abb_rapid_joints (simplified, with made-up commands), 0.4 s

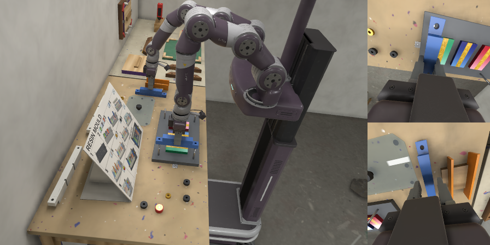R joints 11 77 -1 74 0 30 -10, 538 -283 68, 0 0 -100, -1 -100 0, 41. L joints 5 47 16 120 -8 -3 3, 357 215 121, 0 -1 -100, 0 -100 1, 26. Torso joints 864. Base. Camera 373 1103 922, -3 -78 -62, -99 -5 11
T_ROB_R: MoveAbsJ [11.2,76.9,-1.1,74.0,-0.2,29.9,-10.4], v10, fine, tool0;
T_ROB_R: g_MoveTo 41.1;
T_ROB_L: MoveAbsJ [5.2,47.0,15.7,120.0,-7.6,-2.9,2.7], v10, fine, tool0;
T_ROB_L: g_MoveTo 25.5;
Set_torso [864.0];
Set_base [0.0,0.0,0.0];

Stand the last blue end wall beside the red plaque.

T_ROB_R: MoveAbsJ [11.2,76.9,-1.1,73.9,-0.3,29.9,-10.3], v10, fine, tool0;
T_ROB_L: MoveAbsJ [6.9,46.0,18.2,117.8,-2.8,-2.3,-3.8], v30, fine, tool0;
T_ROB_L: g_MoveTo 0.0;
Set_base [-0.1,0.0,0.0];
